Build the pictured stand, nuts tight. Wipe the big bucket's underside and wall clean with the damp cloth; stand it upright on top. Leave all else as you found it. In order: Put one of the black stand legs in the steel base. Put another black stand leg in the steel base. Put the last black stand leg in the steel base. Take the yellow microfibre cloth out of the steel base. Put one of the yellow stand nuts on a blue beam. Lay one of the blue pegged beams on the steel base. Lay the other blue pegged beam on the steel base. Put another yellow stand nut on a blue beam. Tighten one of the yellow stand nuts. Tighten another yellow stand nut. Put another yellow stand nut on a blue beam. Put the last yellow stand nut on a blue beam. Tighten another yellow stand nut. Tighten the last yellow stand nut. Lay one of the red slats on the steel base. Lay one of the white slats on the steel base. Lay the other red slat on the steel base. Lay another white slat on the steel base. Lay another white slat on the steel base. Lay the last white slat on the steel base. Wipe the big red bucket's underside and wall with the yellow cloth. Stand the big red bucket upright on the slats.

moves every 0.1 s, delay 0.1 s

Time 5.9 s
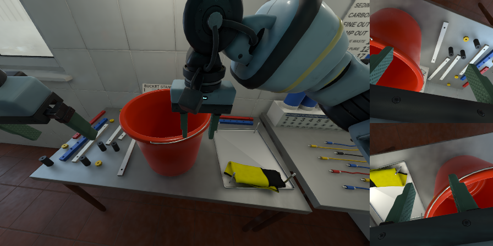C540 R506559303500600500400500507052e578531297 L435552294500595530400500499110e367529259 E500540

B502525502
B502527502
B502529502
B502531502
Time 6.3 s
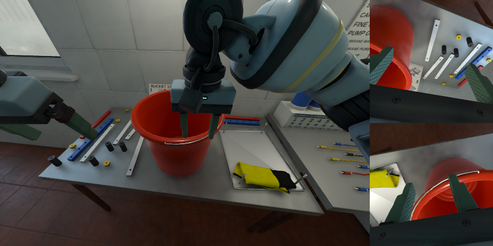C540 R506559303500600500400500507052e578531297 L435552294500595530400500499110e367529259 E500540

B502532502
B502534502
B502535502
B502536503
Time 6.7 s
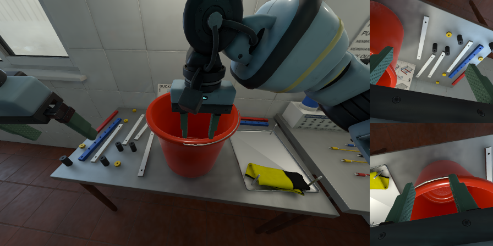C540 R506559303500600500400500507052e578531297 L435552294500595530400500499110e367529259 E500540

B503537503
B503537502
B503538502
B502539503
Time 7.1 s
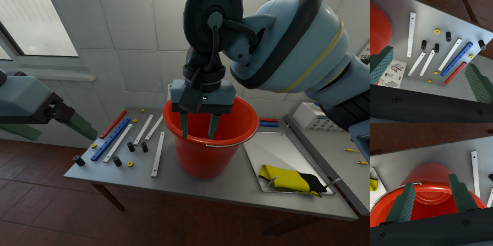C540 R506559303500600500400500507052e576531297 L435552294500595531400500499110e364529259 E500540

B502540503
B503540503
B503540503
B502539502
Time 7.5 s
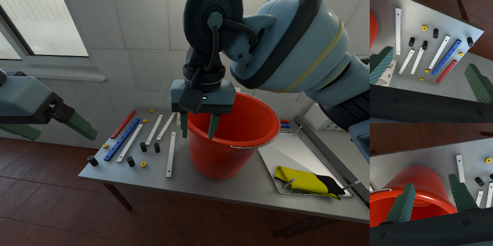C540 R506559303500600500400500507052e578531297 L435552294500595531400500499110e367529259 E500540

B502538502
B503538503
B503538503
B503537502
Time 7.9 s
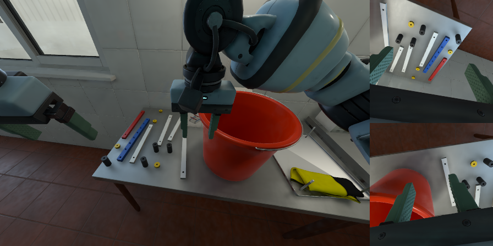C540 R506559303500600500400500507052e576531297 L435552294500595531400500499110e364529259 E500540

B502536502
B502535503
B502534503
B502532502
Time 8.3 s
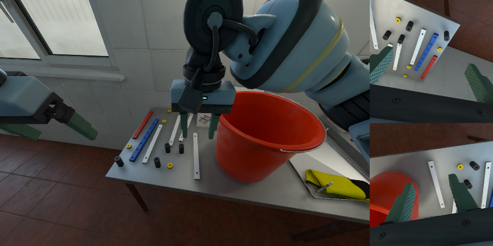C540 R506559303500600500400500507052e578531297 L435552294500595530400500499110e367529259 E500540

B502531502
B502530502
B502528502
B502526502
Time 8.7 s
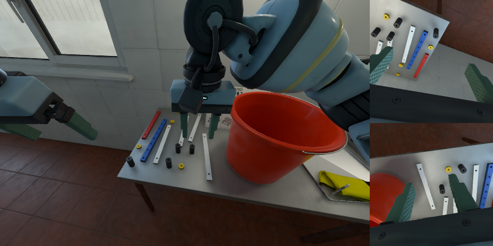C540 R506559303500600500400500507052e578531297 L435552294500595530400500500110e367529259 E500540

B502523501
B501522501
B501520501
B501518502
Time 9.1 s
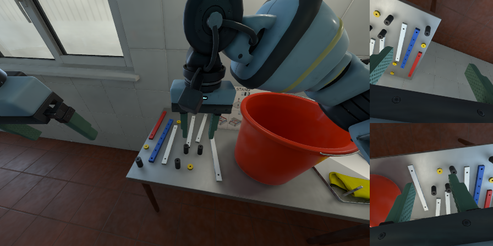C540 R506559303500600500400500507052e578531297 L435552294500595530400500500110e367529259 E500540

B501515501
B501513501
B501510501
B501508501
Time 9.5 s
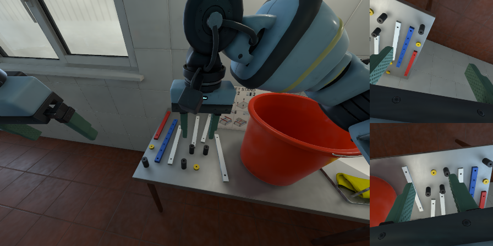C540 R506559303500600500400500507052e578531297 L435552294500595530400500500110e367529259 E500540

B500505500
B500503500
hold
hold
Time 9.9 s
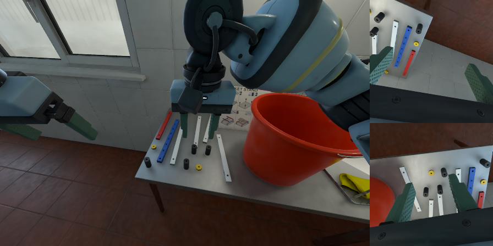C540 R506559303500600500400500507052e579531297 L435552294500595530400500500110e367529259 E500540

hold
hold
R501514510501500500500e506497498
R502529522502500500500e508496497
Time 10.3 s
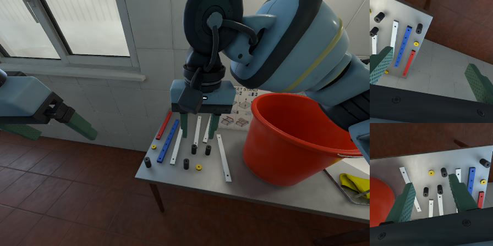C540 R506559303499600500400499506052e578531297 L435552294500595530400500499110e367529259 E500540

R503536528503500500500e508500498
R502538530503500500500
R502540531503500500500
R502539531504500500500
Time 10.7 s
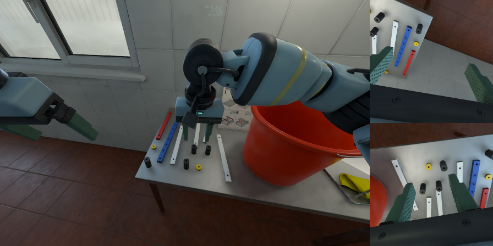C540 R507576316500600504400500507052e581532296 L435552294500595530400500500110e367529259 E500540

R503540531504500500500
R503540530504500500500
R502539530504500500500
R502539531503500500500
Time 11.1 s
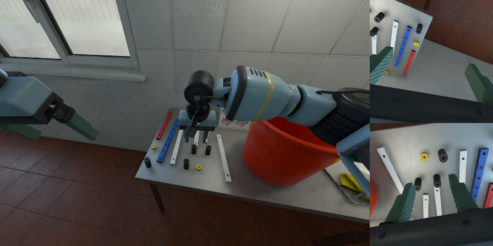C540 R508593330500600510400500507052e581542298 L435552294500595531400500499110e367529259 E500540

R502540531503500500500
R502540531504500500500
R502539531504500500500
R502540530504500500500
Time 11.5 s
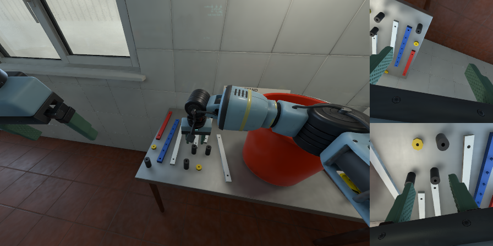C540 R509609342501599514400500506052e577551299 L435552294500595531400500499110e367529259 E500540

R501539530504500501500
R501538530504500501500
R501532526503500500500
R501525519503500500500
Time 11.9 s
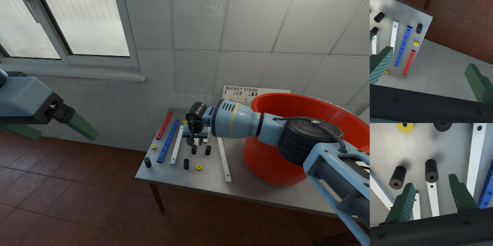C540 R511628357501598519400499506052e571561300 L435552294500595530400500499110e367529259 E500540

R500513511
hold
hold
hold
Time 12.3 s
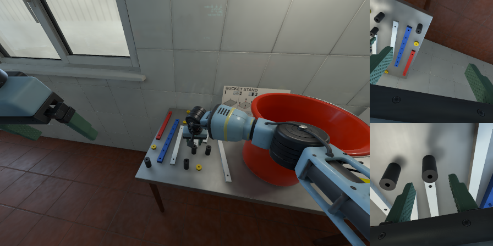C540 R511633361501598521400499506052e567565300 L435552294500595531400500500110e367529259 E500540

R501512504 L502516509498500500460
R503525507 L505532518497501500460
R502530507 L507541524496501500460
R501524507 L507542525495501500460
